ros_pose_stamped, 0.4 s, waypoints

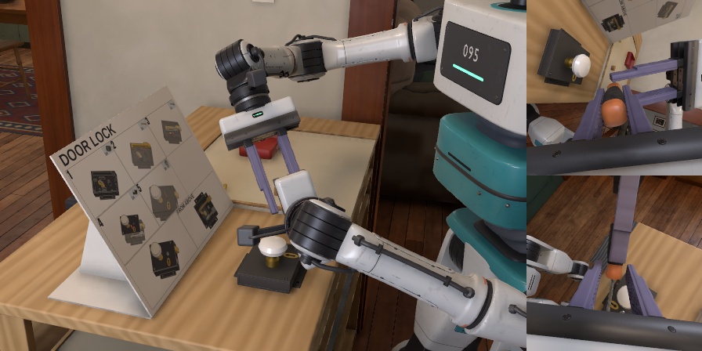R 451 21 164, -24 57 -78, 96 1 -28, 39. L 453 50 166, -10 -93 -36, 27 -38 89, 29. Base. Camera 673 896 610, -18 -90 -40, -98 19 2
right_pose: {position: {x: 0.4514, y: 0.0213, z: 0.1643}, orientation: {x: -0.693, y: -0.642, z: -0.112, w: 0.309}}
right_gripper: {position: 0.0390}
left_pose: {position: {x: 0.4528, y: 0.0504, z: 0.1662}, orientation: {x: 0.821, y: 0.087, z: -0.117, w: 0.552}}
left_gripper: {position: 0.0288}
base: {forward: 0.0000, left: 0.0000, turn_left: 0.000}

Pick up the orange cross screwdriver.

right_pose: {position: {x: 0.4522, y: 0.0183, z: 0.1684}, orientation: {x: -0.693, y: -0.642, z: -0.111, w: 0.309}}
right_gripper: {position: 0.0504}
left_pose: {position: {x: 0.4530, y: 0.0554, z: 0.1681}, orientation: {x: 0.821, y: 0.087, z: -0.118, w: 0.552}}
left_gripper: {position: 0.0014}
